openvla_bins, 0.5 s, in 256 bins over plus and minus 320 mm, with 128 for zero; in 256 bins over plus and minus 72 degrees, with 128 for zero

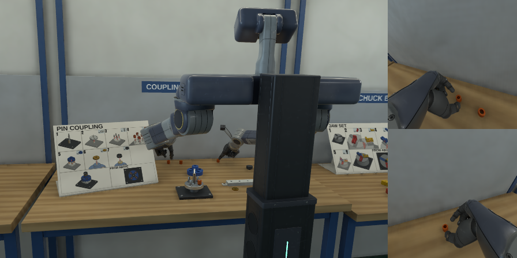R 154 152 1818, -55 71 44, 44 -20 87, 14, tips 14 26 124, 15 68 125, 7 44 74, -10 40 66, -21 39 59. L -140 146 1762, 20 82 53, 81 17 -56, 15, tips 15 -26 125, 15 -68 125, 7 -44 74, -10 -40 65, -21 -39 59. Base. Camera 548, 3 -98 -20

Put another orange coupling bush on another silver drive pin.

128 128 128 128 128 128 38 128 128 128 128 128 128 128 128 128 128 128 128 128 128 128 128 130 128 127 128 128 40 128 128 128 128 128 128 128 128 128 128 128 128 128 128 128 128 128 128
